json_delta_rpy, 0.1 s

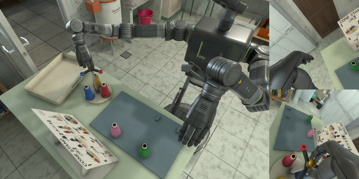R 483 -544 248, 0 0 -100, 55 84 -1, 19, tips 14 27 125, 24 63 126, 6 60 126, -10 40 66, -21 39 60. L 603 71 380, 0 0 -100, -100 0 0, 96, tips 15 12 123, 21 -106 124, 4 -106 125, -13 -107 122, -28 -104 102. Camera 938 78 941, -51 -36 -78, -56 83 -1

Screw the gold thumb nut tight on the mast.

{"right": {"position": {"x": -0.1, "y": 0.6, "z": -0.4}, "rotation": {"roll": -0.3, "pitch": 0.2, "yaw": -10.4}, "grip": 0.01, "thumb": {"thumb_x": 0.8, "thumb_y": 8.8, "thumb_z": -3.1}, "index": {"index_x": -0.1, "index_y": -4.0, "index_z": -1.2}, "middle": {"middle_x": 0.0, "middle_y": -4.1, "middle_z": -1.9}, "ring": {"ring_x": 0.0, "ring_y": 0.0, "ring_z": -2.0}, "little": {"little_x": -0.2, "little_y": 0.0, "little_z": -2.2}}}
